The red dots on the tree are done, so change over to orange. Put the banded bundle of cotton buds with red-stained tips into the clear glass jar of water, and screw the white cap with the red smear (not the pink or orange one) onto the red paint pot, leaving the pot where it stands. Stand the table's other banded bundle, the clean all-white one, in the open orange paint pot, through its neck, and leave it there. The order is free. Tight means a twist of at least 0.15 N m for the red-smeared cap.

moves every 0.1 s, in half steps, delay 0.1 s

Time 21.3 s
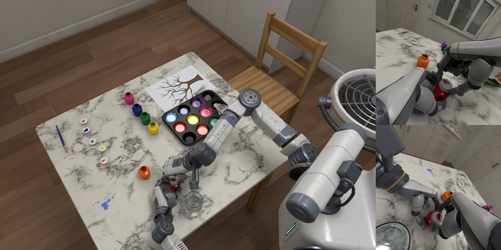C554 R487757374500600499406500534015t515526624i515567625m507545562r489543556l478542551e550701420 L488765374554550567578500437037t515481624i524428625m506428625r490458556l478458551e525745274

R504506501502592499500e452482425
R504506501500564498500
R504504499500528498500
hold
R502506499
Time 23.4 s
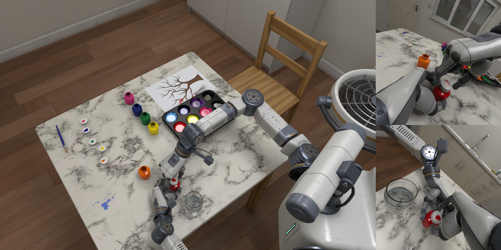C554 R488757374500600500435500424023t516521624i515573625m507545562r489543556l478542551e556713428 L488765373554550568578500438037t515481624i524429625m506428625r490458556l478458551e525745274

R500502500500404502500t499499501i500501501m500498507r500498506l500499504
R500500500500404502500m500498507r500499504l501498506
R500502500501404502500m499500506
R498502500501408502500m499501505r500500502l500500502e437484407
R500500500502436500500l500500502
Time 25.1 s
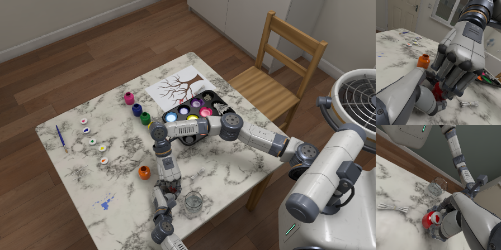C554 R488757374500600500537500407019t515523625i515570626m506543574r490541566l479539560e539715406 L488765373554550568578500438037t515481624i524429625m506428625r490458556l478458551e525746274

Rt500505500i500493500
Rt500503499i500496499
Rt500509498i501489497m500500499r500500499l500500499
Rt501515496i502484495m500500497r500500497l501500497
Rt502518495i503481494
R500500500500516500500t502518495m500500497r500500497
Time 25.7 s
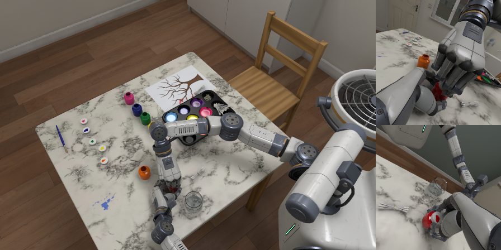C554 R488757374500600500537500407015t515526624i515568626m506544572r490541564l479539558e539715406 L488765373554550568578500438037t515480624i524428625m506428625r490458556l478458551e525746274

R498500500500552500500m500500497r500500497l501500497
R500500502500582500500m500500497e558502587
R500498502500592500500m500500497r500500497
R500498502498596500500m500500497r500501497l500500498 L500504500
R500500502498594500500
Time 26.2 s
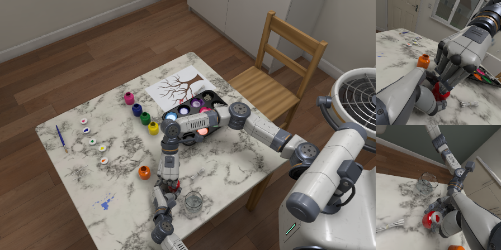C554 R488757374500600501478501403014t514526624i516568625m506544567r490540560l479539554e552715424 L488765374554550568578500437037t515480624i524428625m506428625r490458556l478458551e525745275

R500498502498592500500m500500497r500501498l500501498e548474540
R500498500500584500500 Lt502469491i498516496
R500498502500582500500
R500500502500580500500m500501498r500501499l500501499
R502500500500578500500e495490495
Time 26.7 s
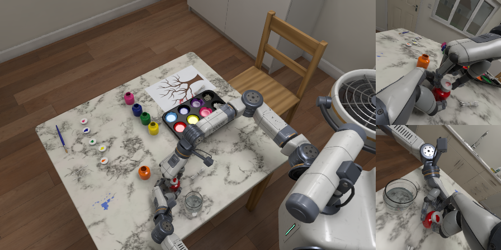C554 R488757374500600500414501449014t514527624i516568625m506544564r490541557l479540552e559708430 L488765374554550567578500437037t515480624i524428625m506428625r490458556l478458551e525746275

R500500500500582500500
R500500502500590500500t504517496r499501499l500501499
R500500502500594498500
R500500502500596498500
R500500500502596499500e446480434 Lm500515496
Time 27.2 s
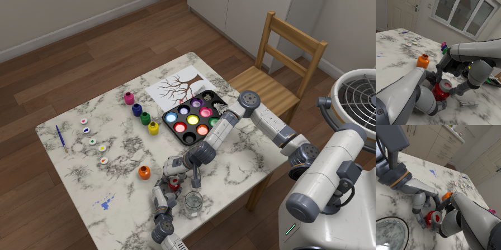C554 R488757374500600499404500527015t516527625i516568626m506545563r490543556l478542551e551706422 L488765374554550567578500437037t515481624i524428625m506428625r490458556l478458551e525746274

R502500500502596499500e447476426
R502500500502578499500
R502500500502540500500
hold
R500500500500500498500t500517495
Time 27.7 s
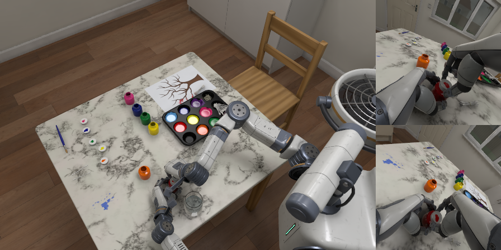C554 R488757374499600500438499579015t517527625i516568625m506545563r489543556l478542551e542703410 L488765374554550567578500437037t515481624i524429625m507428625r490458556l478458551e525745274

R500500500
hold
Rt500509498i501489498
R500502500t500501500i500499500
R500502500500482500500t500498500i500502500
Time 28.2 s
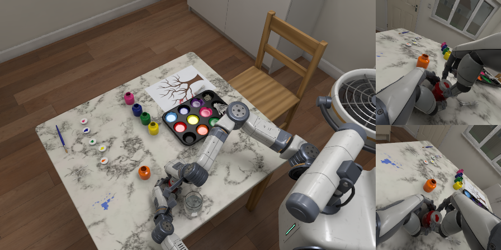C554 R488757374500600500438500579016t517526625i516569626m506545563r489543556l478542551e542703410 L488765374554550567578500437037t515481624i524429625m507428625r490458556l478458551e525745274

R500502500500444500500t500496500i500504500
R501502502498414500500t499493500i500506500m500499502r500499502l500499501e548502567
R500500500498404500500t499493500m500499506r500499504l500499504
R500498500500402502500t499496500i500502500l500499503
R500500500500404502500t499499500m500500506r500499506l501499505
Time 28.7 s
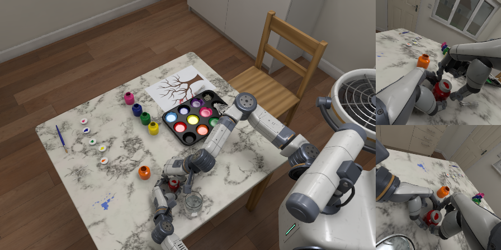C554 R488757374501600500402501519026t516518625i516575626m506544567r490542559l478541554e553705424 L488765374554550568578500437037t515481624i524429625m507428625r490458556l478458551e525746274

R500500500500408502500m500500506
R498498500500414502500m500500505r500500503l500500503e529510525
R498498501500418502500r500500502l500500502
R498498501498422501500i499499500r500500502
R498500501498420501500m500500501
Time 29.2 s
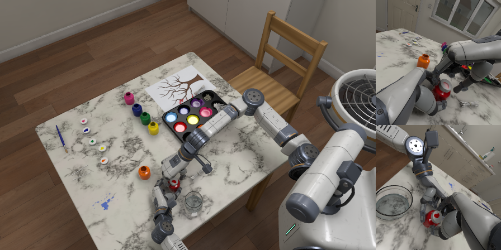C554 R488757374501600500418501443026t516518625i515575626m506543574r490541564l478540558e559710430 L488765374554550568578500438037t515481624i524429625m507428625r490458556l478458551e525746274

R498500500500416502500l501500501e473540483
R500500500501410502500t499501500r500499501
R500502500502406500500
R500500500500406500500l500499501
R500502500500404502500
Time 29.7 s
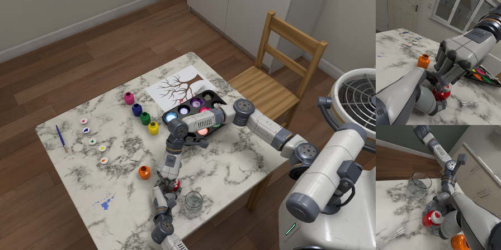C554 R488757374501600500487500401025t515519625i515575626m506543574r490540566l479539559e548717421 L488765374554550568578500438037t515481624i524429625m507428625r490458556l478458551e525745274

R498502500500404502500e437486409 Le500502500
R500502500502430500500
R500498500502468500500
hold
hold
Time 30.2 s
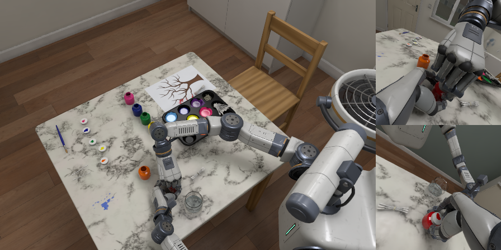C554 R488757374500600500537499407025t515519625i515575626m506543574r490540566l478539560e539715406 L488765373554550568578500438037t515481624i524429625m507428625r490458556l478458551e525745274

Rt500506500i500493500
hold
Rt500506499i500492499
Rt500501499i500492499
Rt500503499i500496499
Rt501514497i502486497m500500498r500500498l501501498
Rt502525493i504477492m500500497r500500497
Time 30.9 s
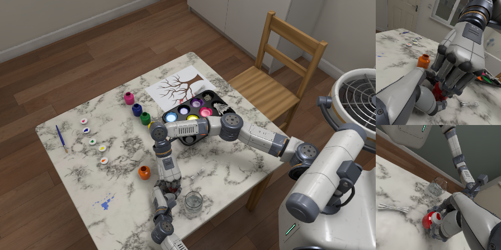C554 R488757374500600500536500407016t515524624i515567626m506543574r490540566l478539560e539715406 L488765373554550568578500438037t515481624i524429625m507428625r490458556l478458551e525745274

Rt503530490i505472489m500500497l501501497
R498500501500508500500m500500497r500500497
R498500501500542500500i504472489m500500497r500500497l501500498
R500500502500576500500m500500497r500500497l500500498
R501500502500592500500i498472488m500500497r500500497l500500498e564496587
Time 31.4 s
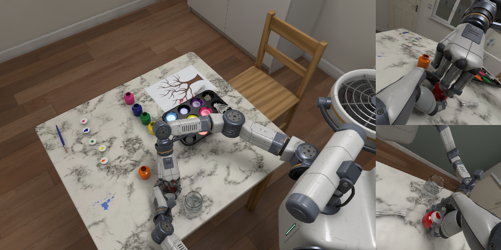C554 R487758374500600500507500400011t511528623i528563626m506543569r490540561l479540556e544717416 L488765374554550568578500437037t515481624i524429625m507428625r490458556l478458551e525745274

R502498500500594500500t510527491i492474488m500500497l500500498
R502498499498594500500t514526491i492473487m500500497r500501497l500501498
R498500501498592500500t515527491i499472488m500500497l500501498
R500500502500586500500i503472489r500501498l500501498
R500500502500582500500
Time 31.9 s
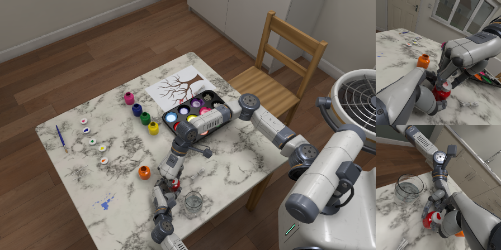C554 R488757374500600500430501429013t520527624i515566625m506543564r490541558l478541552e558712430 L488765374554550567578500437037t516480624i524428625m507428626r490458556l478458551e524746274

R502500500500580500500t501528490i505473490m500501499r500501499l500501498
R502500500500580500500
R502500500500582500500t498526490i505472489m500501499r500501499e483492486
R500500500500588498500
R500500500500594498500
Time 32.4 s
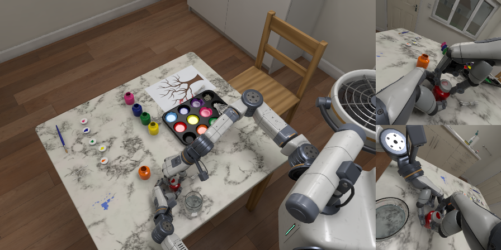C554 R488757374500600499400500497013t516528624i523567626m506545563r490542556l478542551e556709428 L488765374554550567578500437037t515480624i524428625m507428626r490458556l478458551e525746274

R500500500502596499500t505526491i497469487r500501499
R500500500502596499500e445480436
R500502502502596499500t512525491i497470487e448478430
R501502504502586499500t513527490i501471488
R503502505502550499500t515528490i504472489
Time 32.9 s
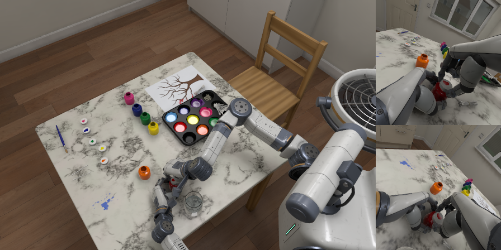C554 R487757374499600500432500574014t510526624i518566626m506545563r490543556l478542550e543705412 L489765374555550567577500437037t514480624i524428626m507427626r490458556l478458551e525746275

R502500500500516498500 Lt503470491i498517495m499517494
Ri492470485
Rt513527490
Rt514525491i489473488
Rt510523492i500476490
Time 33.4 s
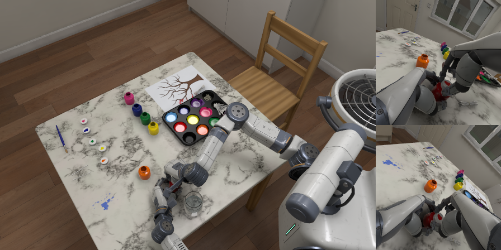C554 R487757374499600500438499578000t526544619i518552621m506545563r490543555l478542550e542705410 L489765374555550567577500437038t513483624i525432625m508429625r490458556l478458551e525746275

R506504499500498498500t495495502i500501500 Lt505466491i498511497m498513497
R506502499500494498500t489480506i501513504
R504502499499490498500t491478506i501514504
R504504499499490498500t491479505i502513503
R504504501500492498500t490474503i500514502m500499504r500499502l500499501 Lt503465490i498512496m499513496
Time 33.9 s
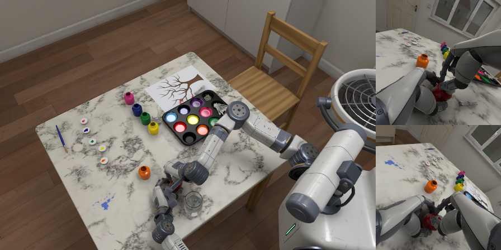C554 R487757374500600500434500575011t523529623i520565625m506545563r490543555l478542550e543705411 L489765374554550567578500437038t517483625i524430625m507429625r490458556l478458551e525746274

Rt490479500i498510500m500499506r500498506l501498505
Rt494487499i497507500m500500506r500499505l500498504
Rt499499500i497503500m500500506r500498504l501498506
Rt501506501i497500500m500500506r500499506l501499505 Lt501471492i498513497
R500494500t502509500i498496499 Lt500486498i499506499m499506498
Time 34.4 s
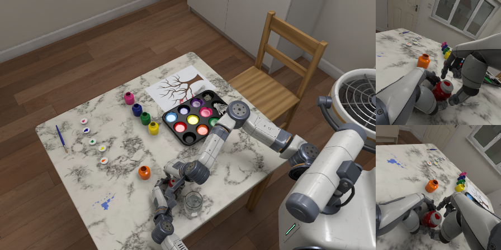C554 R488757374500600500433500574032t514513624i516576626m506544572r490540563l479539557e543705412 L488766374554550567578500437038t516482625i524429625m507428626r490458556l479458551e525746274

R500486500t501503500i499499499l500500502 Lt500501500i500499500m500499500
R502476500t501502500 Lt500503500i500498500m500497500
R505466503500500502500e509478504 Lt500504500i500496500m500496500
R521468515497502503500 L499500498t500511499i500487500m500487499r500502502l500501502
R544482531494504507500i500500501 L497498495t499510499i500486500r500502506l500502506
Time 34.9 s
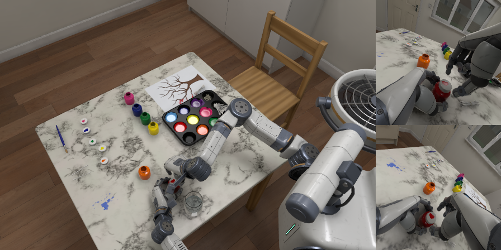C554 R490750376499600499433500574027t515518624i515575625m506544574r490540566l479539559e546701414 L488766373554550567578500437050t516487625i524423625m507422626r490458557l479458551e525746274

R560496541492506508500 L490492489t499506500i500491501
R571504547491506510500 L482486479i500497500l500502509
R571520549491502510500 L473480465r500500502l500501506
R567534546490500508500 L466476453t500499500r500500502l500500502
R553536537492500506500 L465474440r500500502
